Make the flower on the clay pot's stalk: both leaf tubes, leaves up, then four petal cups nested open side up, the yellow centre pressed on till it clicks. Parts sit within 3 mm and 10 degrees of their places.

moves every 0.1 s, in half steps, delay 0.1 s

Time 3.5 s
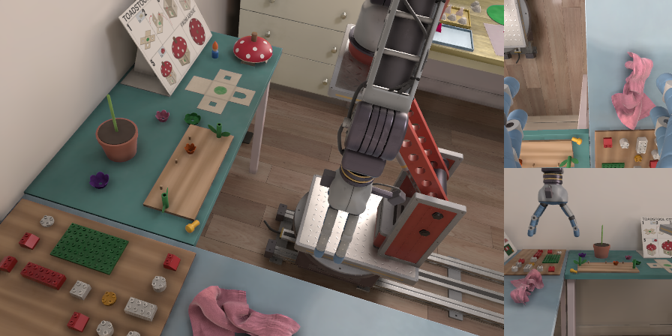C549 R554665359500600499470499404126t518426647i518574647m482574647r482426647e577540426

hold
R498502501500502500500t500504500i500496500m500496500r500504500
R493502503498504501500t500507500i500493500m500493500r500507500
R486506508498510501500t500510500i500490500m500490500r500510500
R477508512496516502500t500510500i500490500m500490500r500510500
R468512517494524501500t500509500i500490500m500490500r500510500
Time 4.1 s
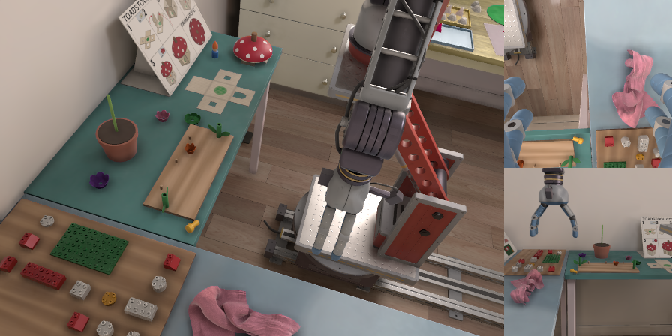C549 R553665359499600498468498405117t518433647i518567647m482567647r482433647e576540427

R460516522490530502500t500507500i500489500m500489500r500511500
R449520527490536502500t500505500i500489500m500489500r500511500
R441524531488542503500t500505500i500489500m500489500r500511500
R434526534486546504500t500506500i500489500m500489500r500511500
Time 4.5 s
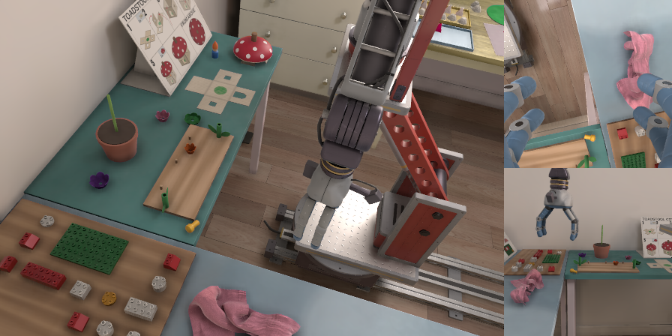C549 R545668363497600493450493414094t518443647i518554647m482554647r482446647e572539429

R431528537486548504500t500507500i500489500m500489500r500511500
R431528537484548503500t500508500i500489500m500489500r500511500
R429528538484548503500t500509500i500489500m500489500r500511500
R429528538484548503500t500509500i500488500m500488500r500512500
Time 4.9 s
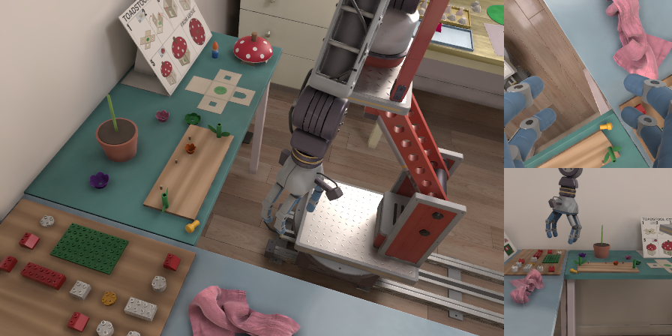C549 R532674370492599485425484436074t518451647i518541647m482541647r482459647e565539432

R429528538483548501500t500509500i500488500m500488500r500512500
R429528538481548502500t500509500i500488500m500488500r500512500
R430528540481548502500t500509500i500494500m500494500r500506500
R432528539481548502500t500510500i500495500m500495500r500505500
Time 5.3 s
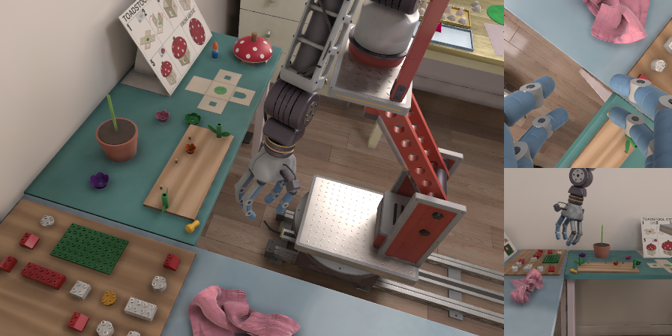C549 R517679378485596477409478466049t518462647i518527647m482527647r482473647e556541435

R431528542481546502500t500511500
R430528540481546502500t500504499i500493498m500493498r500507498
R429528543479546503500t500512496i500481493m500481493r500519493
R431528542478544501500t500503500i500501500m500501500r500499500
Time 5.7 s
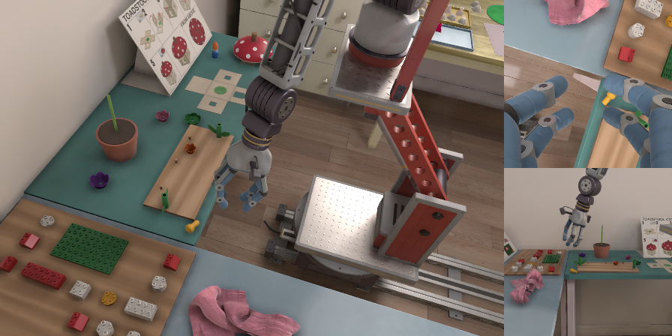C549 R503685385476592471403475501032t518474647i518522647m482522647r482478647e548545438

R432530544478544501500
R431530542477544502500
R432530544477544502500
R434532543475542503500
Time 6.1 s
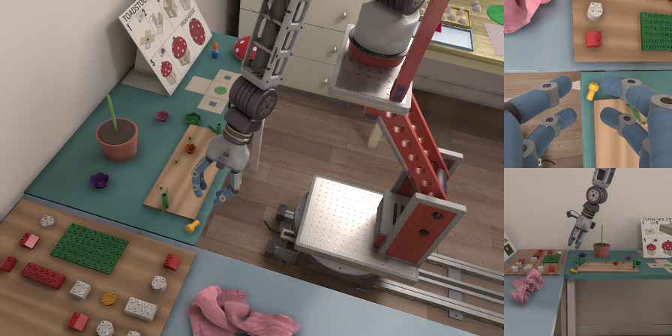C549 R489690393465588466409477534028t518477647i518521646m482521646r482479646e539550442

R434532543475542503500
R436532542475542503500
R435534540475540503500
R442536537476536504500
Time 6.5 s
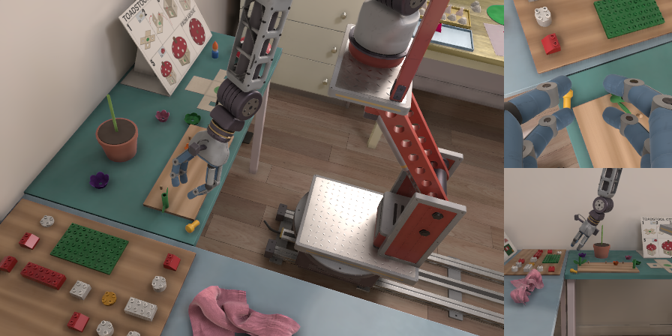C549 R475696402454581463423485562030t518477647i518523647m482523647r482477647e530557445

R448534535476532504500
R459530527479526503500
R467526519484520503500
R478522510488514503500
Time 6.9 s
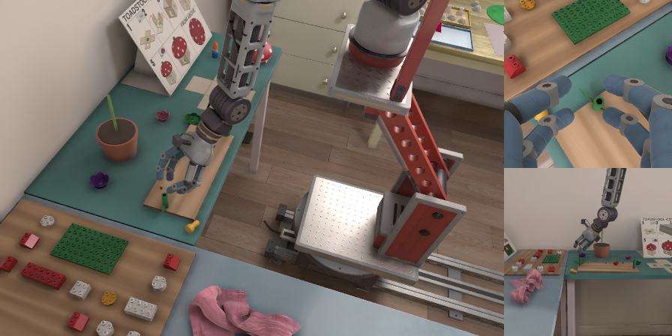C549 R464703409444574462439495579030t518477647i518523647m482523647r482477647e522567448

R487516506492510501500
R495510502
hold
hold
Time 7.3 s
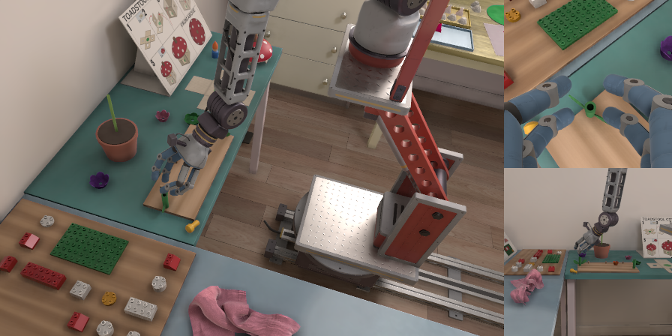C549 R461706410441571462445500584030t518477647i518523647m482523647r482477647e519571448

hold
R497510497
R494520496
R489530494
R487532495
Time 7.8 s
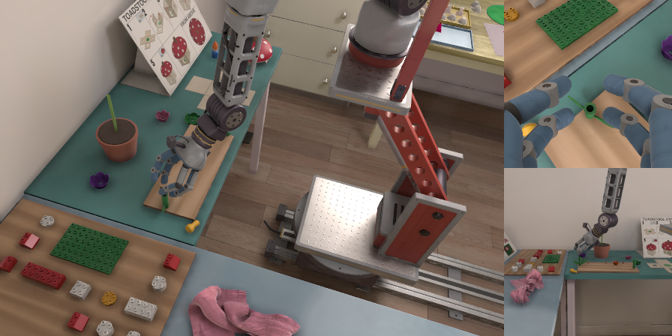C549 R460708410441571462445500584030t518477647i518523647m482523647r482477647e519573448

R489530494
R494528496t500502500i500498500m500498500r500502500
R496520495t500503499i500496499m500496499r500504499
R497516497t500503499
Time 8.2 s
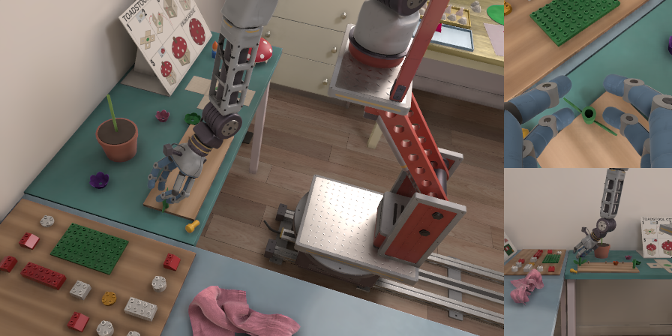C549 R458714409441571462445500584029t518477647i518523647m482523647r482477647e517579447

R497506499498500501500t500501500i500499500m500499500r500501500
Rt500502500i500498500m500498500r500502500
Rt500500501i500500501m500500501r500500501
Rt500502499i500497499m500497499r500503499
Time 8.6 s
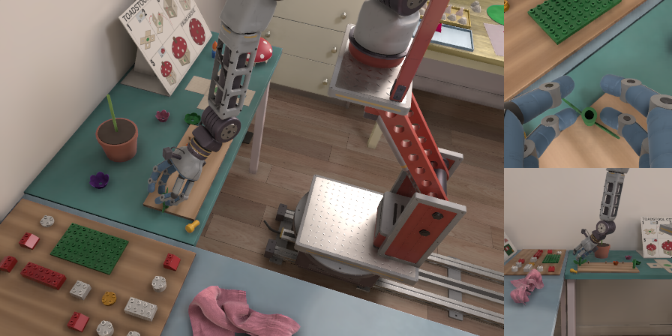C549 R458716409441571461445500584024t518480646i518520646m482520646r482480646e516581447

Rt500501500i500499500m500499500r500501500
Rt500504500i500496500m500496500r500504500
hold
Rt500504500i500496500m500496500r500504500
Rt500501500i500499500m500499500r500501500
Rt500502499i500497499m500497499r500503499
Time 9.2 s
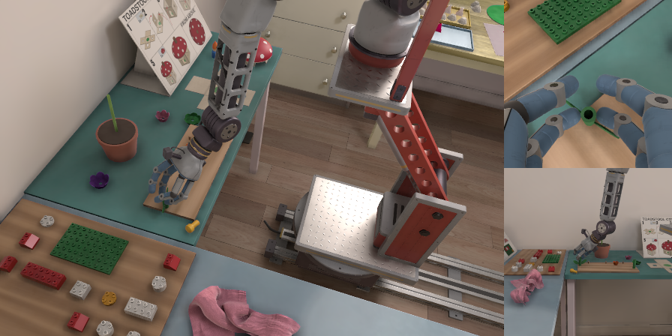C549 R458716409441571461445500584015t518485646i518515646m482516646r482485646e516581447

Rt500502499i500497499m500497499r500503499
hold
Rt500501500
hold
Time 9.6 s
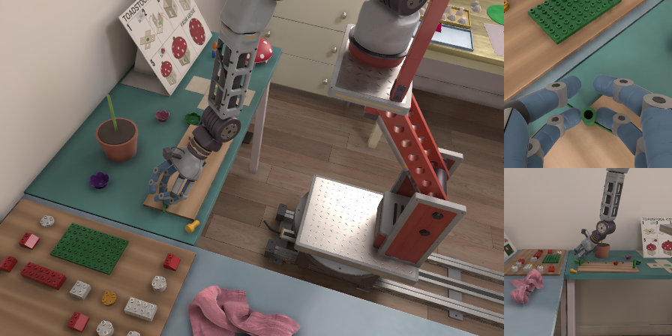C549 R458716409441571461445500584010t518487646i518513646m482515646r482486646e516581447

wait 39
R500498500
R500488500
R500478500
R500470500
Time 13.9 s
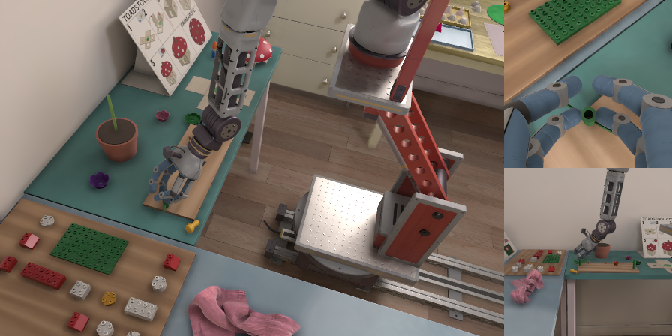C549 R458715409441571461445500584009t518487646i518512645m482515646r482486646e517581447

R500472500
R500482500
hold
hold
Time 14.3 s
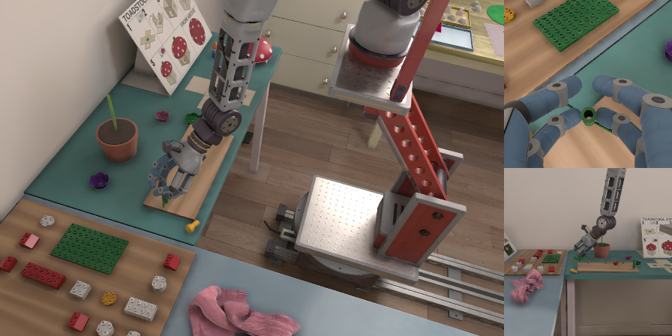C549 R458710409441571461445500584009t518487646i518512645m482515646r482486646e518576448

hold
R495492504
R492480510500502500500
R483462521500506500500
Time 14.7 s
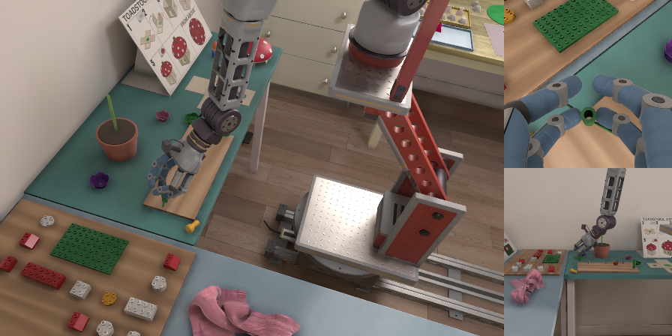C549 R457709409441570461445500584009t518487646i518512645m482515646r482486646e518576448

R476448530500508500500
R464432542500510500500
R458426552500512500500
R453422556500514500500
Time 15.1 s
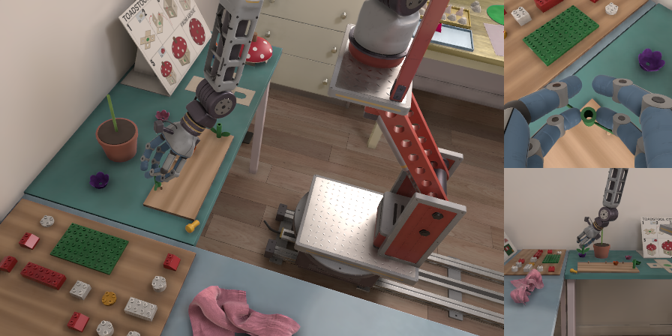C549 R452698416439570465450500587009t518487646i518512645m482515646r482486646e518567453

R452426559502514499500
R452428559502514499500
R450428560500512500500
R449430562500512500500
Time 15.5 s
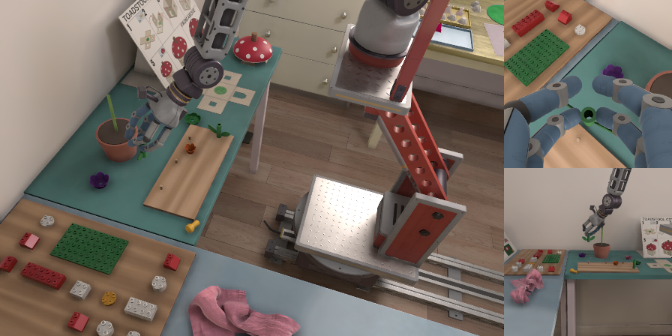C549 R442683428436571471459500591009t518487646i518512645m482515646r482486646e520556463

R446432566500514500500
R446436566500514500500
R444438567500512500500
R443444569500512500500
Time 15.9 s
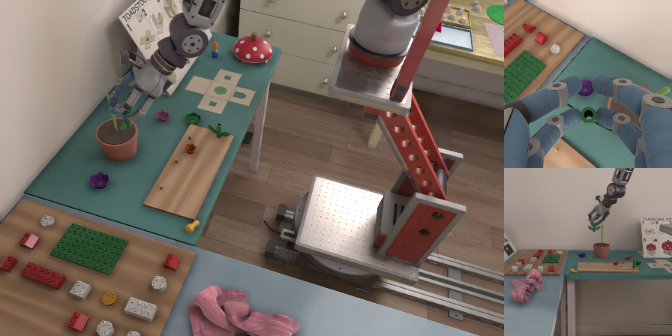C549 R432670441433571476467500594009t518487646i518512645m482515646r482486646e522547472

R442450570500514500500
R446464566500512500500
R452478559500510500500
R467492543
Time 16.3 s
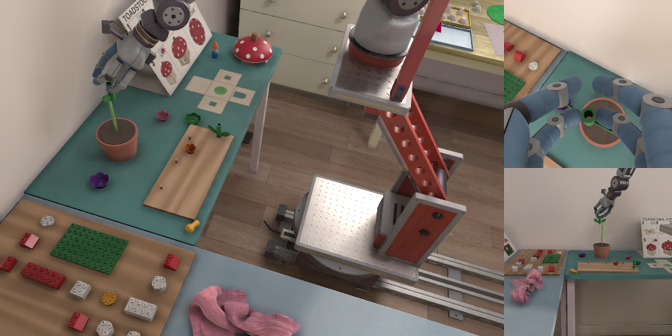C549 R421661455432571482475500597009t518487646i518512645m482515646r482486646e522544481

R477502528500504500500
R491504513
R495502504501502502500
hold
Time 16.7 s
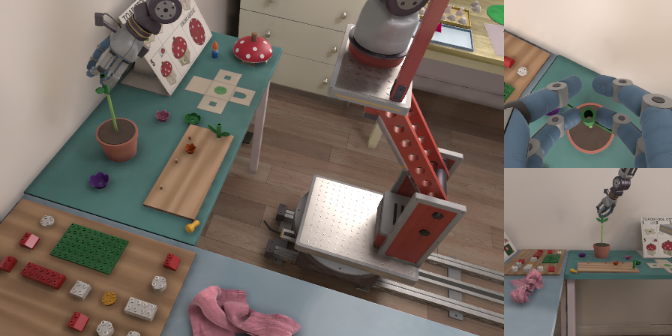C549 R416661460431571483477500597009t518487646i518512645m482515646r482486646e520545484

hold
hold
R501506502
R503512501
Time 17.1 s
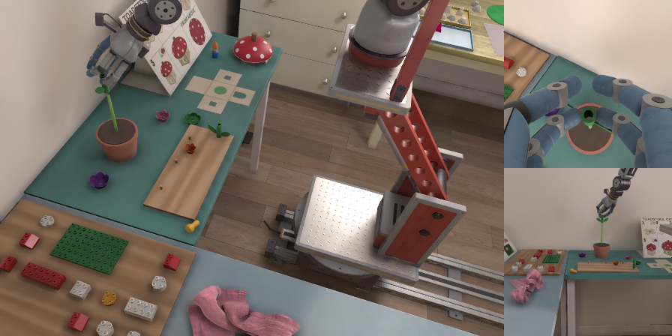C549 R416660460431570484477500597009t518487646i518512645m482515646r482486646e520545484

R503516501
R501516502
R501514502
R500514500
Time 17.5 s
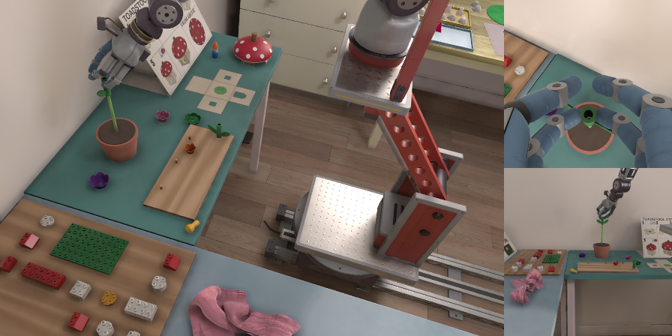C549 R417664460431571484477500597009t518487646i518512645m482515646r482486646e519547484

R500516500
R500520500
R500528500
R500540500
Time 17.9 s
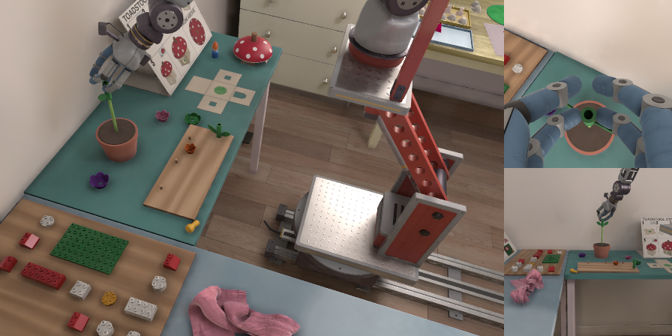C549 R417667460431570484477500597009t518487646i518512645m482515646r482486646e517549483

R500556500
R500568500
R502574499
R502574499
